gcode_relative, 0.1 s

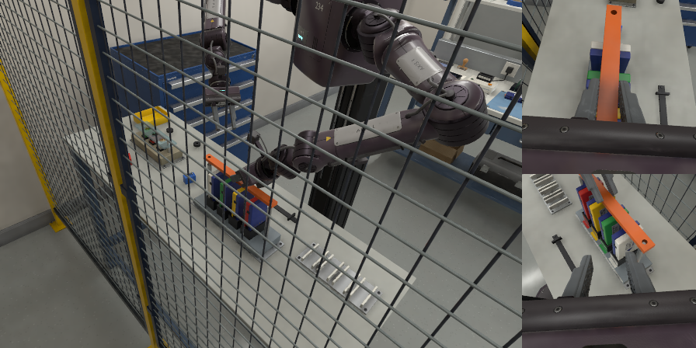R 378 1 1097, 7 74 -67, 100 -9 0, 40. L 392 175 1035, 31 -68 -67, -91 -41 0, 23. Base. Camera 666 883 1651, -34 -71 -62, -92 37 9

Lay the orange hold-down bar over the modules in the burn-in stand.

T2 G91 G1 X0.3 Y0.1 Z-4.4 A0.0 B0.0 C0.0 S11.7
